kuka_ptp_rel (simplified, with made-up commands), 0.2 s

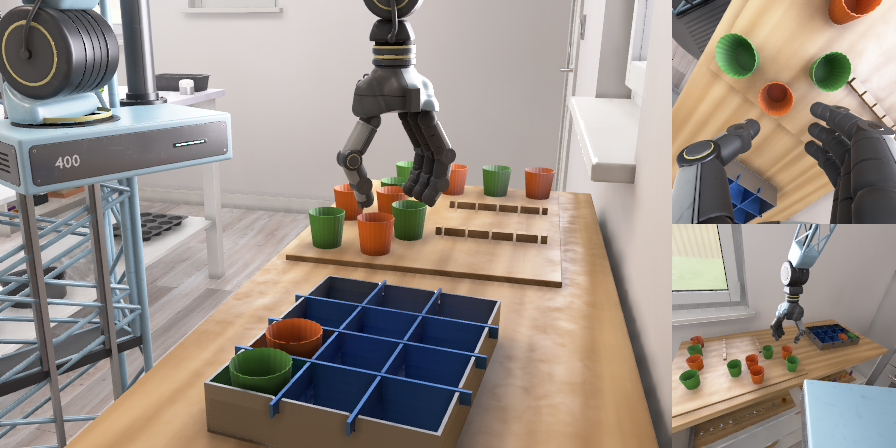R joints -29 21 4 126 -2 32 -33, 492 280 113, 1 2 -100, 39 92 2, 65, tips 0 -45 176, 30 42 178, 0 44 178, -30 43 178. Torso joints 544. Camera 1111 -466 356, -67 68 -29, 71 70 0

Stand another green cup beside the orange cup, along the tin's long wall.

PTP_REL {A1 -4.53, A2 0.86, A3 0.47, A4 -1.27, A5 -0.61, A6 0.38, A7 5.44}
GRIP(65.4)
